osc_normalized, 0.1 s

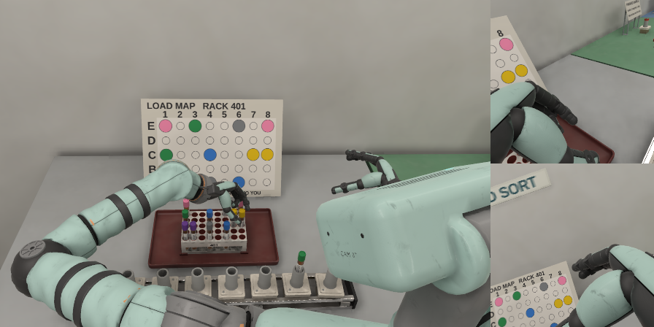R 411 46 392, 30 88 -37, 95 -26 16, 81, tips 13 -10 103, 18 89 104, 3 90 105. L 454 242 195, -16 -60 -78, -97 24 1, 23, tips 13 -15 105, 12 -64 105, 6 -37 62. Camera -219 153 883, 78 10 -62, 17 -98 5

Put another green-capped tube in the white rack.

[0.000, 0.000, 0.000, 0.000, 0.000, 0.000, -1.00, 0.000, 0.000, 0.000, 0.000, 0.000, 0.000, 0.000, 0.000, 0.000, -0.056, -0.129, 0.000, -0.003, -0.002, 0.054, 0.43, 0.000, 0.000, 0.000, 0.000, 0.000, 0.000, 0.000, 0.000, 0.000]
